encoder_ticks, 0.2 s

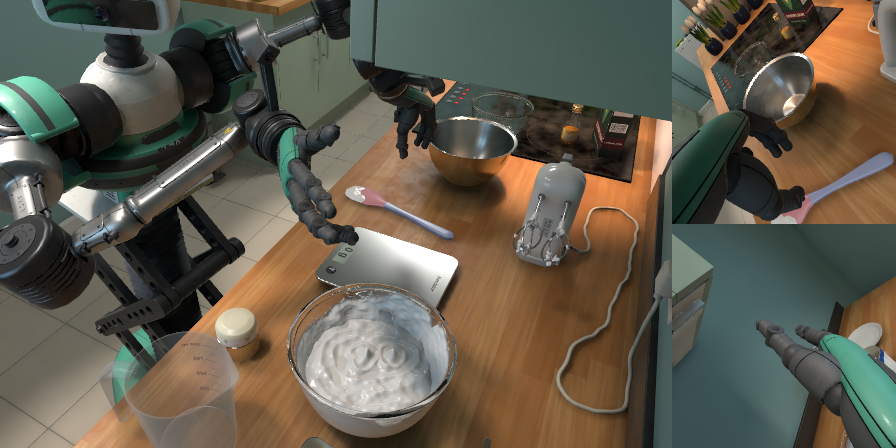R joints 89 33 -63 102 -5 -92 156, 667 -149 350, 98 21 0, 21 -98 1, 43, tips 76 84 85, 26 137 104, 5 145 110, -17 113 119, -32 84 105. L joints 127 40 -107 95 83 -115 127, 524 248 165, 1 0 -100, -14 -99 0, 42, tips 15 -19 124, 23 -75 125, 6 -76 125, -10 -40 66, -21 -39 60. Torso joints 228. Base. Camera 887 -544 632, -45 66 -61, 83 56 0
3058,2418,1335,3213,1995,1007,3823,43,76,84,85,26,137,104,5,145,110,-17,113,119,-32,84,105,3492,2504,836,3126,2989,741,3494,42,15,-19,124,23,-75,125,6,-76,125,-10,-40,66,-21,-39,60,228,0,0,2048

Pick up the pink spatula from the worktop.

3058,2418,1335,3213,1995,1007,3823,29,61,101,75,27,139,102,4,152,104,-18,144,98,-39,118,90,3492,2504,836,3126,2989,741,3494,42,15,-18,124,23,-75,125,6,-76,125,-10,-41,66,-21,-40,60,228,0,0,2048
